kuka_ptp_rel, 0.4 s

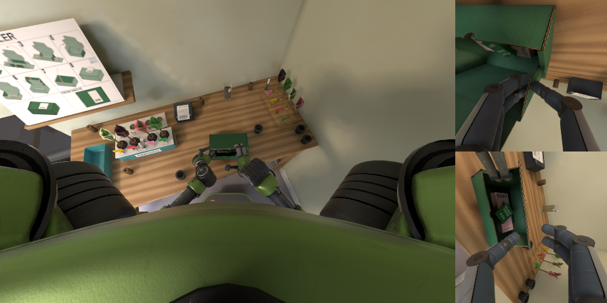R joints -45 -30 139 -6 -92 35, 353 -50 228, 82 19 -54, 54 2 84, 35, tips 0 -27 145, 12 25 147, -12 25 146. L joints -41 -28 112 -57 -70 -19, 416 98 113, 79 -28 -54, 20 96 -21, 0, tips 0 8 144, 12 -6 146, -12 -7 146. Torso joints 710. Base. Head 0 69. Camera 86 0 910, 36 0 -93, 0 -100 0

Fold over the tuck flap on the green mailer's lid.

R: PTP_REL {A1 4.15, A2 1.13, A3 -4.37, A4 1.05, A5 4.08, A6 -4.29}
R: GRIP(25.5)
R: SET_thumb({thumb_x 0.0, thumb_y 4.4, thumb_z -0.2})
R: SET_index({index_x 0.0, index_y -5.0, index_z -0.3})
R: SET_middle({middle_x 0.0, middle_y -4.8, middle_z 0.1})
